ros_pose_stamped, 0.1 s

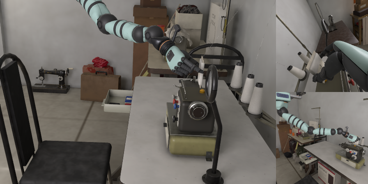R 603 -610 405, 86 -6 -50, -12 -99 -9, 43, tips 14 -1 125, 23 70 125, 5 45 63, -12 43 56, -28 40 51. Base. Camera 407 -1767 742, -2 94 -35, 100 4 4
pose: {position: {x: 0.6026, y: -0.6098, z: 0.4049}, orientation: {x: -0.863, y: 0.073, z: -0.499, w: 0.008}}
gripper: {position: 0.0430}
thumb: {thumb_x: 0.0145, thumb_y: -0.0005, thumb_z: 0.1246}
index: {index_x: 0.0225, index_y: 0.0698, index_z: 0.1254}
middle: {middle_x: 0.0050, middle_y: 0.0451, middle_z: 0.0626}
ring: {ring_x: -0.0118, ring_y: 0.0426, ring_z: 0.0556}
little: {little_x: -0.0277, little_y: 0.0399, little_z: 0.0511}
base: {forward: 0.0000, left: 0.0000, turn_left: 0.000}

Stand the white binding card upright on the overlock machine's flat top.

pose: {position: {x: 0.6017, y: -0.6087, z: 0.4040}, orientation: {x: -0.863, y: 0.074, z: -0.499, w: 0.009}}
gripper: {position: 0.0280}
thumb: {thumb_x: 0.0170, thumb_y: 0.0239, thumb_z: 0.1246}
index: {index_x: 0.0206, index_y: 0.0474, index_z: 0.1178}
middle: {middle_x: 0.0050, middle_y: 0.0443, middle_z: 0.0631}
ring: {ring_x: -0.0115, ring_y: 0.0419, ring_z: 0.0560}
little: {little_x: -0.0274, little_y: 0.0396, little_z: 0.0514}
base: {forward: -0.0004, left: -0.0002, turn_left: -0.001}
